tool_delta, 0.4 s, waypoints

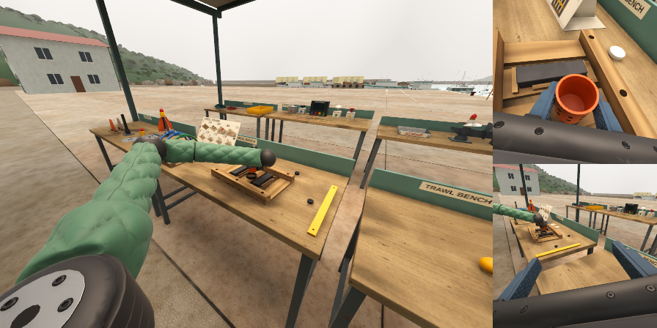R 678 188 54, -32 7 95, 91 -26 32, 110. L 34 454 887, -32 56 76, 92 0 39, 51. Base. Head 37 26. Camera 542, 0 45 89, 100 0 0

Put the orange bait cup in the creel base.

R499501501 L490492506500500500494 B500500500
